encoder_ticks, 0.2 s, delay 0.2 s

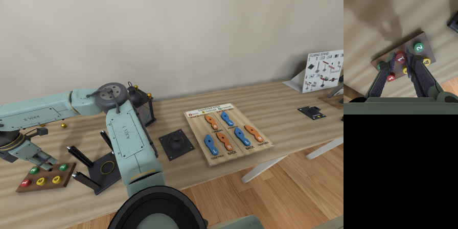R joints -6 102 -93 88 -78 87 134, 582 436 75, 0 0 -100, -64 -77 0, 24. Torso joints 599. Base. Camera 235 -21 571, 68 -19 -71, -27 -96 0
1976,3209,988,3053,1161,3040,3568,24,599,0,0,2048

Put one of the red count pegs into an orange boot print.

2119,3276,1056,3098,1231,3094,3572,15,599,0,0,2048
